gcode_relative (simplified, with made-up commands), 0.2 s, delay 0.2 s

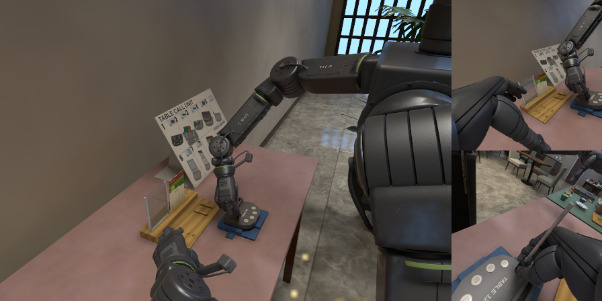R 409 -78 65, -27 -13 -95, -33 94 -3, 6, tips 12 29 104, 20 47 105, 5 48 105, -9 36 47, -18 35 43. L 379 197 181, 9 -61 -78, -87 34 -36, 81, tips 13 10 103, 18 -89 104, 3 -89 105, -11 -90 102, -24 -88 86. Base. Camera 121 520 630, 43 -77 -47, -88 -48 0

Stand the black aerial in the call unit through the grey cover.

T1 G91 G1 X0.1 Y0.5 Z-1.7 A0.0 B0.0 C0.0 S0.0
